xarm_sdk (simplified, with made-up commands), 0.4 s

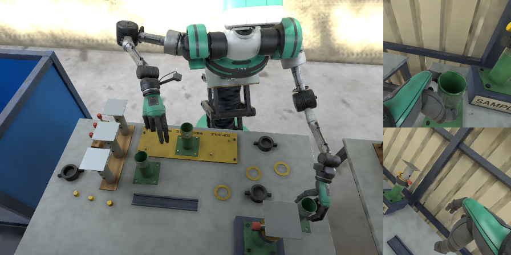R 487 -374 390, 47 5 -88, 87 9 48, 79, tips 15 0 124, 23 93 126, 6 94 125, -10 40 66, -22 39 59. L 726 151 105, 18 -64 -74, -96 -27 0, 57, tips 15 -12 124, 24 -83 126, 6 -84 126, -10 -40 66, -22 -39 59. Base. Camera 965 -317 1074, -58 5 -81, 11 99 -1
right.set_servo_cartesian([487.4, -373.6, 390.2, 151.6, 0.2, 96.0])
right.set_gripper_position(699)
right.move_thumb(14.9, -0.2, 124.3)
right.move_index(23.5, 93.5, 125.6)
right.move_middle(5.8, 93.9, 125.5)
right.move_ring(-9.8, 40.2, 65.8)
right.move_little(-21.6, 39.5, 59.1)
left.set_servo_cartesian([726.5, 150.5, 105.2, -179.8, -41.9, -74.3])
left.set_gripper_position(501)
left.move_thumb(15.0, -11.5, 124.1)
left.move_index(23.8, -82.6, 125.6)
left.move_middle(6.3, -83.6, 125.5)
left.move_ring(-9.8, -39.8, 66.2)
left.move_little(-21.6, -38.6, 59.2)
base.move(0.0, 0.0, 0.0)

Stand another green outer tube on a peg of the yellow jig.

right.set_servo_cartesian([487.3, -373.6, 390.3, 151.6, 0.2, 96.0])
right.move_thumb(14.9, -0.1, 124.3)
right.move_index(23.5, 93.3, 125.7)
right.move_middle(5.7, 94.3, 125.4)
right.move_ring(-9.9, 40.2, 65.8)
right.move_little(-21.5, 39.5, 59.2)
left.set_servo_cartesian([726.3, 150.4, 105.3, -179.8, -41.9, -74.3])
left.set_gripper_position(329)
left.move_thumb(18.1, -53.9, 112.2)
left.move_index(21.7, -61.4, 122.0)
left.move_middle(6.0, -62.1, 119.8)
left.move_ring(-9.7, -40.2, 61.3)
left.move_little(-20.7, -39.7, 55.6)
